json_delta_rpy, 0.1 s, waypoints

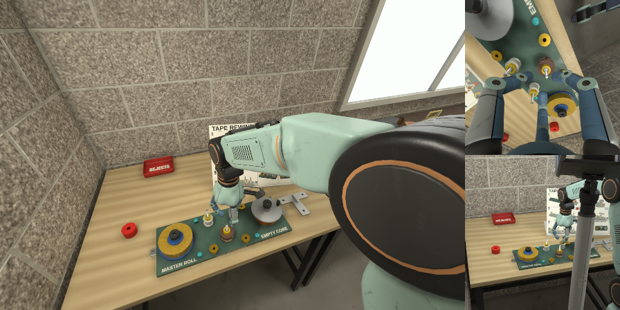R 430 191 121, 0 -1 -100, -69 72 -1, 36, tips 0 -26 146, 22 13 146, -23 13 146. Base. Camera 65 205 619, 81 -5 -58, -6 -100 0

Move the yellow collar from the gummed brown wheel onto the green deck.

{"arm": {"position": {"x": -1.5, "y": 6.6, "z": -40.1}, "rotation": {"roll": 0.2, "pitch": 0.2, "yaw": 0.3}, "grip": 0.26, "thumb": {"thumb_x": 0.0, "thumb_y": -0.1, "thumb_z": 0.0}, "index": {"index_x": 0.3, "index_y": 0.2, "index_z": 0.0}, "middle": {"middle_x": -0.3, "middle_y": 0.1, "middle_z": 0.1}}, "base": {"forward": -0.4, "left": -0.2, "turn_left": 0.0}}
